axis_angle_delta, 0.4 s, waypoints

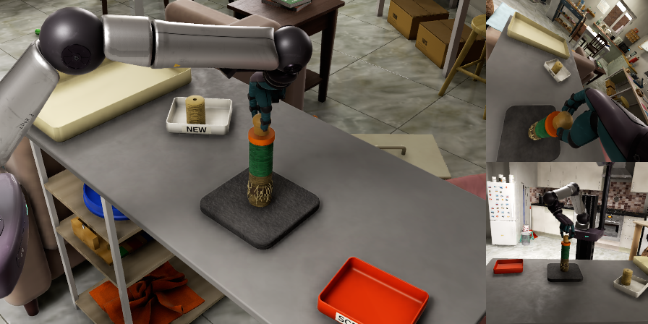R 645 121 246, 0 0 -100, 1 100 0, 31, tips 15 24 124, 23 69 125, 6 70 125, -10 43 56, -22 42 51. Base. Camera 371 -842 889, 19 78 -60, 97 -24 0

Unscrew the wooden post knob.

position: 0.0 0.1 -0.1; rotation: 0.00 0.00 -1.00 38.8; gripper: 4.0; thumb: 0.0 -0.5 0.0; index: -0.1 0.5 0.0; middle: 0.0 0.6 0.0; ring: 0.0 0.0 0.0; little: 0.1 -0.1 0.1
base: 0.0 0.0 0.0
